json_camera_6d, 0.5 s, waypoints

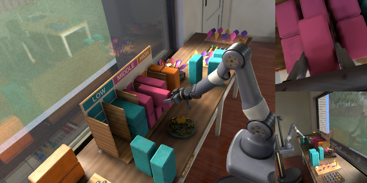R 195 45 1356, -63 20 75, -55 57 -61, 54. Base. Camera 1094, -16 -79 -60
{"arm": {"position": [0.195, 0.045, 1.356], "rotation": [0.550, 0.798, 0.247, -0.553, 0.569, -0.609], "gripper": 0.054}, "base": [0.000, 0.000, 0.000]}

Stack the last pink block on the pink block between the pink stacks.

{"arm": {"position": [0.150, 0.040, 1.392], "rotation": [0.547, 0.797, 0.257, -0.547, 0.572, -0.611], "gripper": 0.085}, "base": [0.000, 0.000, 0.000]}
